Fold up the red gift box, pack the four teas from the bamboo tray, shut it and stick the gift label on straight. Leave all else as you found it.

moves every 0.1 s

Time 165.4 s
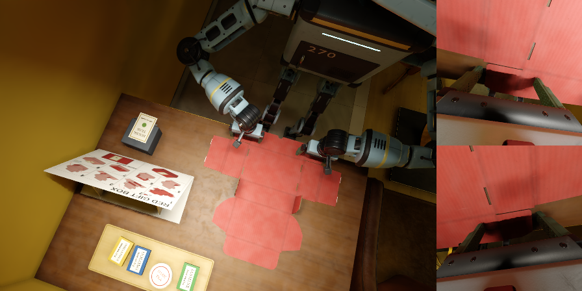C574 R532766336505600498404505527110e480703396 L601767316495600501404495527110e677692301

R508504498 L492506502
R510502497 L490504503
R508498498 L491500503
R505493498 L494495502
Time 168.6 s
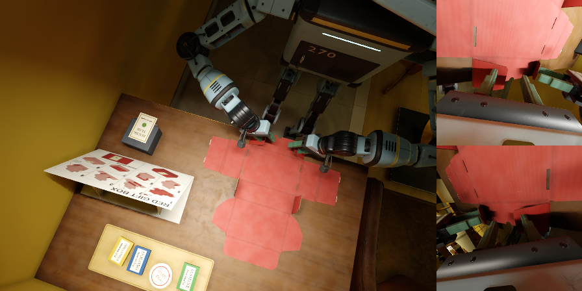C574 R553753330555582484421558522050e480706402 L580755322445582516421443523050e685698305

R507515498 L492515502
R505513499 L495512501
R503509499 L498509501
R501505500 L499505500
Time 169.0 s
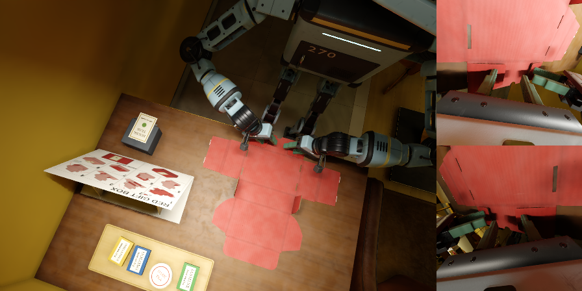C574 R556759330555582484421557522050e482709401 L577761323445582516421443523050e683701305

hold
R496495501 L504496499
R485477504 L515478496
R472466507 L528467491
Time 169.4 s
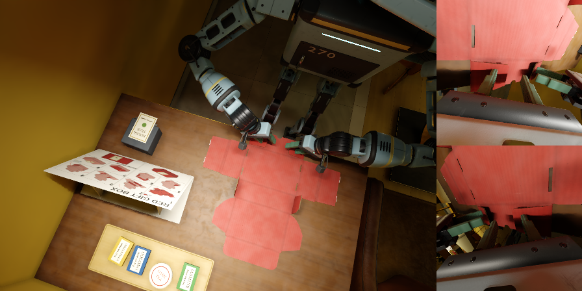C574 R553755330555582484421557523050e480706403 L580757322445582516421443523050e686698305

R462474511500500500500 L539474487
R454486507501500502504 L542485479500500499503
R451494493502500505500 L535493467499500495500
R450500483503500509509e495487491 L531499458497500490509
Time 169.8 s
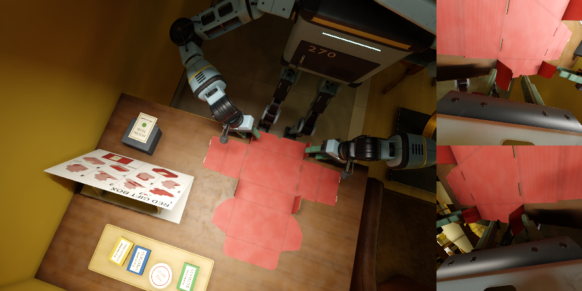C574 R534747331552584485419554523054e474697410 L597749313447584515419445523053e702689307

R449505481505500515500e498489482 L531505454495500484500e502480494
R446508483507500521500 L534509454493500479500e493481492
R446511485508500525500 L536510456492500476500e487484491
R449518488507500524500 L535518462493500476500
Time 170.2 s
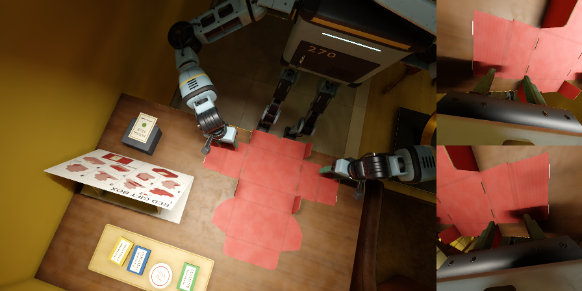C574 R513749324531595491409532526060e474693400 L611751296469595508409468526059e700681304

R458530492506500519500 L529529470494500481500
R471531496504500512500 L520530480496500488500
R488517499501500506500 L510517491498500495500
hold
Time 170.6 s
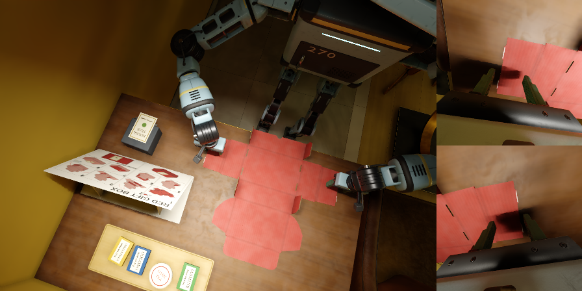C574 R497760321507600498404507528060e476695396 L622762285493600502404493528059e696683303

hold
R500501500
hold
hold
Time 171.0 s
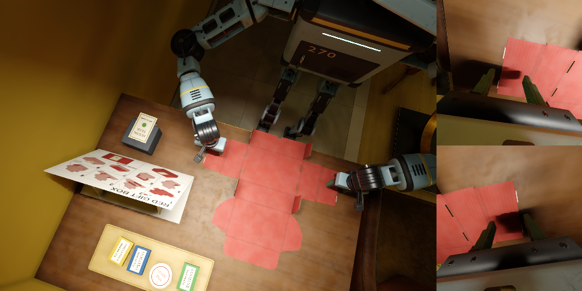C574 R498760321507600498404507528060e476695396 L622762285493600502404493528059e696683303

R500501499
hold
hold
hold
R500508499 L497507500
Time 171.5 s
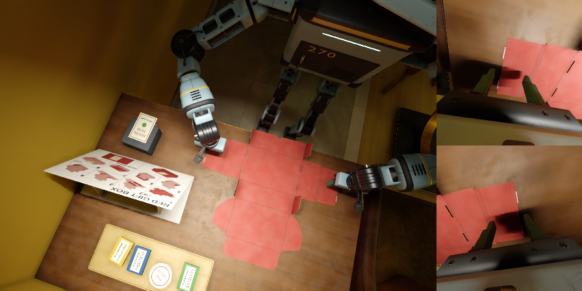C574 R497761320506600498404507528060e476695396 L622762285493600502404493528059e696683303

R500515499500499500500 L495514501500499500500
R501516499 L495516501
R502512499 L496512500
R503507500 L498507501
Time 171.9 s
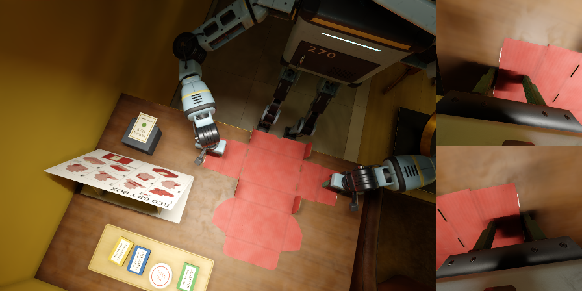C574 R498766320506600498404506527060e478697395 L620767285493600502404493527060e694686302

R503506499 L497506501
R508506498 L493506503
R512505497 L489505504
R513501497 L489501504
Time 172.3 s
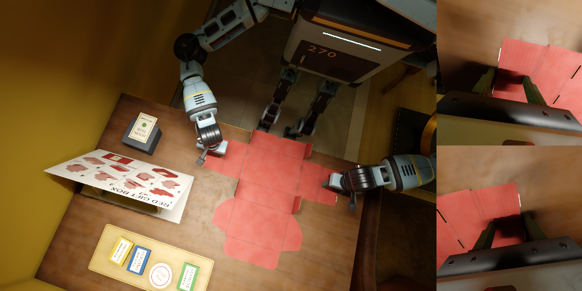C574 R499766320504600498404504527061e478698393 L619767285496600501404496527061e691686302

R509497498 L491497503
R507491498 L492491503
R508485497 L492485503
R510484497 L491483504
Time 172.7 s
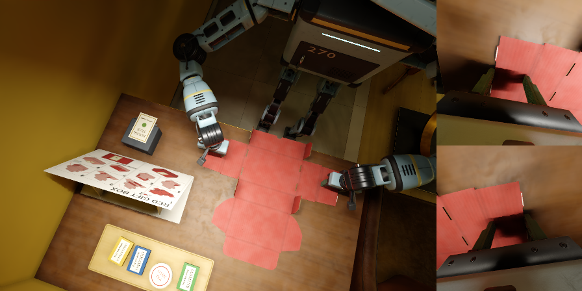C574 R499764320504600499404504527061e478697394 L618765286496600501404496527061e692685301

R512486497 L490485504
R512488497 L489487504
R510490497 L491489504
R501494500499499495500 L500493501501500504500
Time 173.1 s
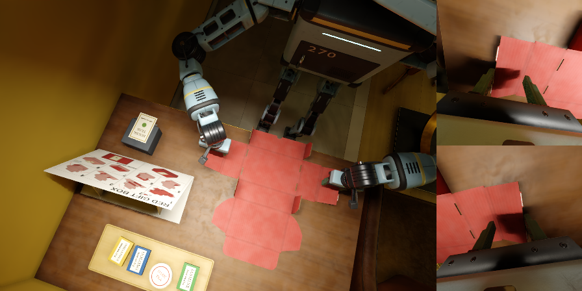C574 R501757319504600499404504528061e477695393 L617759286495600501404495527061e691682301

R490499503498499494500 L511499497502500506500
R486508504498500495500 L514507496502500506500
R489514504499500496500e498500507 L511514497
R494511502 L506512498
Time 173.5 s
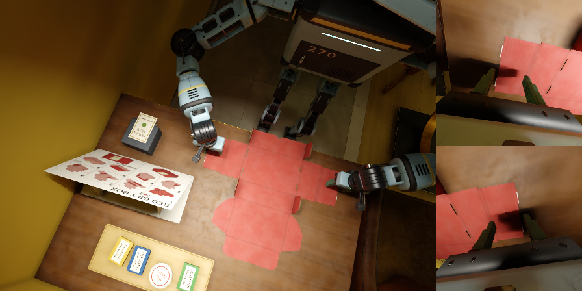C574 R497760320511599497404512527060e476695397 L621761285489599503404489526059e698683303

L502504499500500501500
hold
hold
L500500500
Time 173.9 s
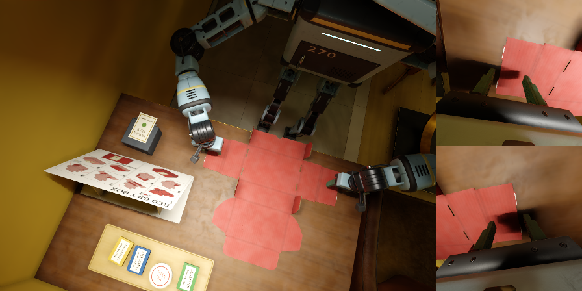C574 R496760320512599497404512527060e476695397 L622762285488599503404488527059e699684304

R500501500
hold
hold
R501500501
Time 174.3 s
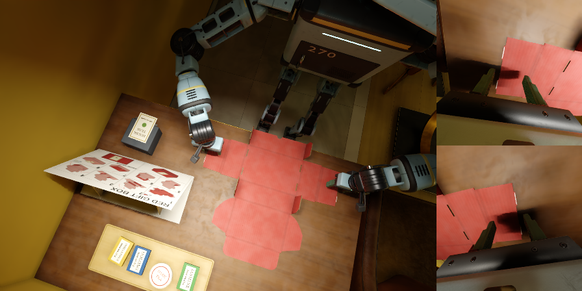C574 R496761320512599497404512527060e476695397 L622762285488599503404488526059e699684304

hold
hold
hold
R512505496501500504540 L487505504499500496540
R523510492502500507540 L476509507498500493540
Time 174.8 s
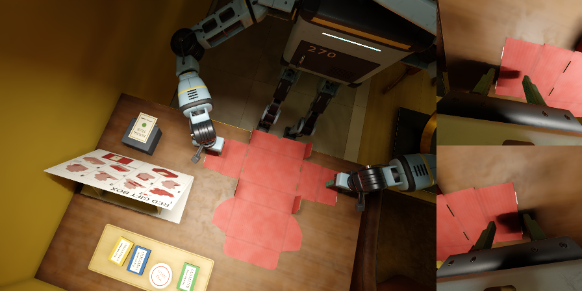C574 R499761320509600497404510527064e476695396 L620763286490600503404490526064e696684303

R518511493502500505540 L481510505498500495540
R507509497501500502532 L493509502499500498532
R504507500 L498508502
R504506500 L497507502
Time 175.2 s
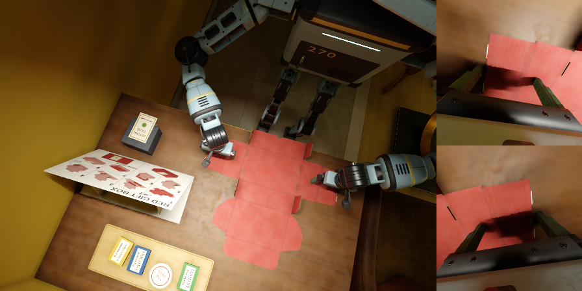C574 R503765318505600499404505527110e479698391 L615767287495600501404495527110e688687301

R505504499 L494504501
R507503498 L492503502
R507500498 L491499503501501502500e496498498
R505496498 L494495502
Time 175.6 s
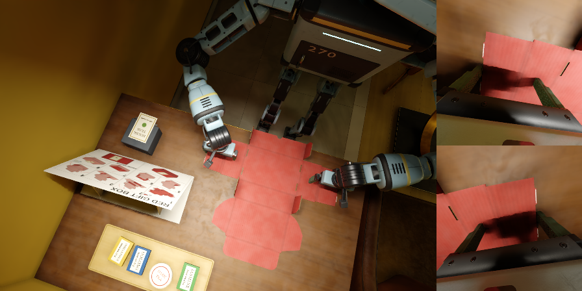C574 R505766318503600499404503527110e480699390 L613767287497600501404497527110e686687300

R504490499499500497500 L496490501501500503500
R505486499 L495487502501500504500
R505491499499499497500 L495490502
R505497498
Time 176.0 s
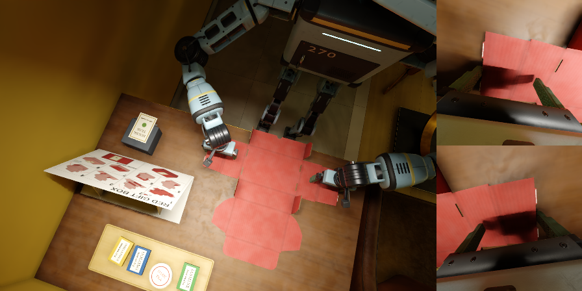C574 R505762318505600499404505527110e479697391 L613763288495600502404495527110e687685300

L496499501
hold
hold
R506493498498500495500 L494492502501500506500
R507486498497500491500 L492485502503500509500
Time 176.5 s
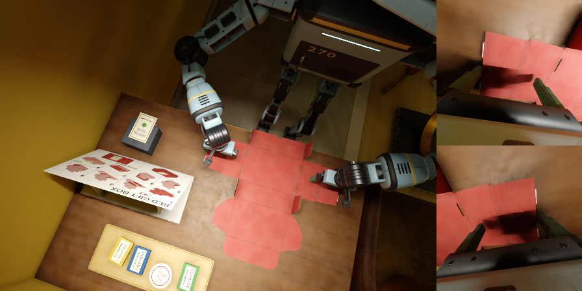C574 R505761318506600499404506527110e479697392 L612763287494600502404494527110e689685300

R510482497496499488500 L490482503504501511500
R511483497496499487500 L489482504504501513500
R513485496496499487500 L488484505504501514500
R513488496496499487497 L487487505504500513497
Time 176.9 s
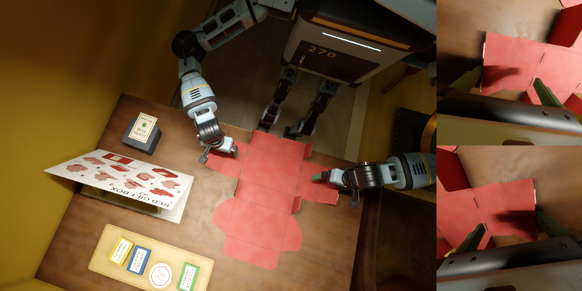C574 R508753317522597493407523527110e477696395 L610755288477597507406476526110e695683302

R509491498497499488500 L492491503504500512500
R503494500497500489497 L497492501503500511497
R499496500497500492500 L502495499502500508500
R496497501498499495497 L504498499501500505497
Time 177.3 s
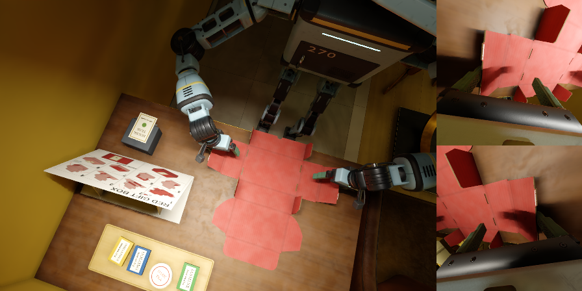C574 R509750317536593490411537525105e476696398 L608751289464593510411463525105e700684304

R495500502 L505500498
R495502502500500499497e498496502 L505501498500500500497
R494503502 L506502498
R493502502500500500497 L507503498500500500497
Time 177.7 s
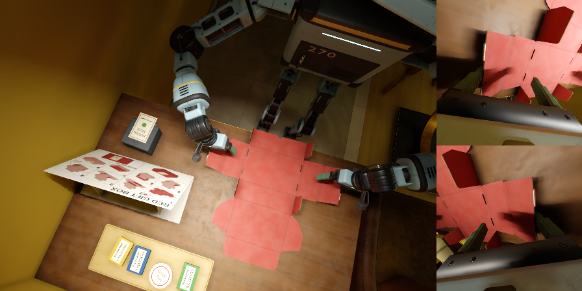C574 R507750317538592489411539524099e475695399 L611752288463592510411461525099e703684306

R493503503 L508504498
R492503502500500500497 L508503498500500500497
R495502501501500501500 L505502498500500499500
R498500500501501502497 L501500499500500498497
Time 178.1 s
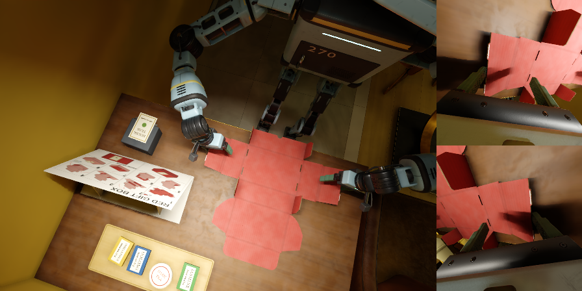C574 R504751318537592490411539525093e475695400 L614753287463592510411462525093e705684307

R500500500
R500500500500500501497 L499500500500500500497
hold
R501500500500500500497 L500500501500500500497
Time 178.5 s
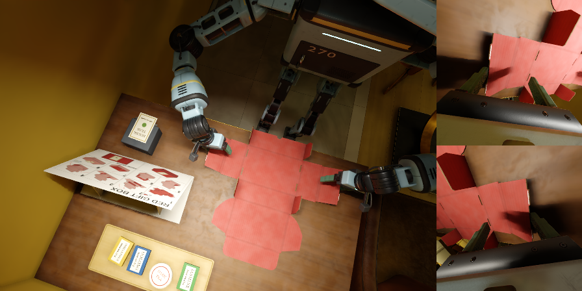C574 R504751318536593490411537525087e475694400 L614753287464593510411463525087e704684306

hold
R501500500500500499497 L499500500500500500497
hold
R501501500500499500497 L499500500500500501497
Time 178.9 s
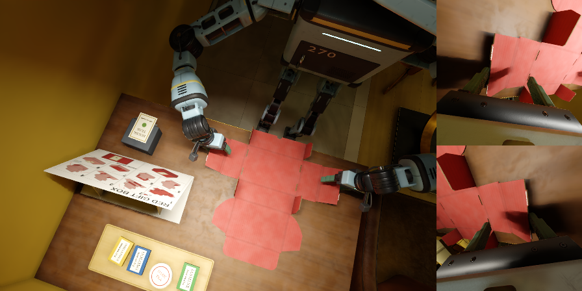C574 R504751318536593490411537526082e475694400 L614753287465593510410463525082e704684306

hold
R501500500500500500497 L499501501500500500497
hold
R501500499499500499497 L499500500500500501497
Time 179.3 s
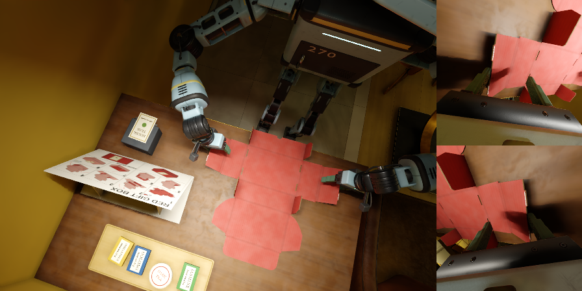C574 R504751318535593490410537525077e475694400 L614753287465593510410463525076e704684306

hold
R501501500500500499497 L499500501500500500497
hold
R501500500500500500497 L499501500501500500497
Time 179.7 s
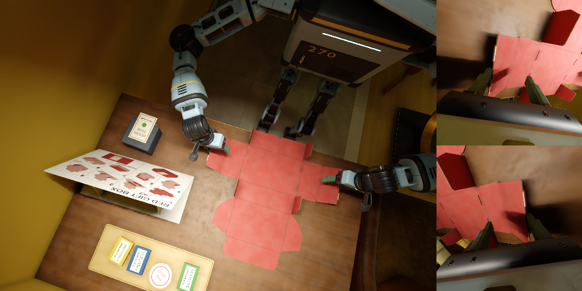C574 R504751318536593490411537525071e475694400 L614753287465593510410463525071e704684306

R501500500
R501500500500500500497 L500500500500500501497
hold
R501501500500500499497 L499500501500500500497
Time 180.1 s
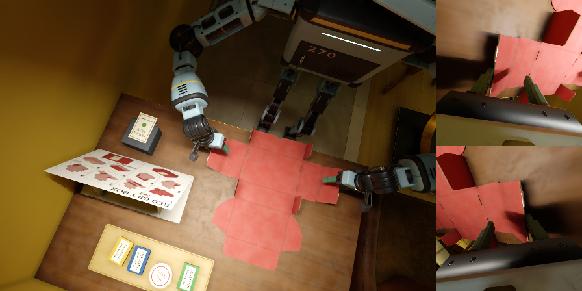C574 R504751318535593490411537525066e475694400 L614753287464593510411463525065e704684306

hold
R501500499500499500497 L499500501500500501497
R501500499
R501500500500500499497 L500501500500500500497
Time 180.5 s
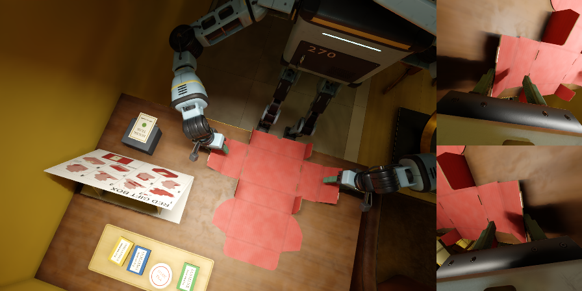C574 R504751318535593490410537525060e475694400 L614753287464593510411463525060e704684306

hold
R500501500500500500497 L499500500500500500497
hold
R501500499500500500497 L499500500500500501497
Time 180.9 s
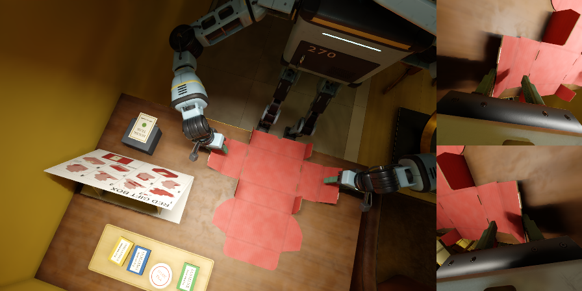C574 R504751318536593490411537525055e475694400 L614753287464593510410463525055e704684306

hold
R501500500500500499497 L499500500500500500497
hold
R500501500500500500497 L500501500501500500497
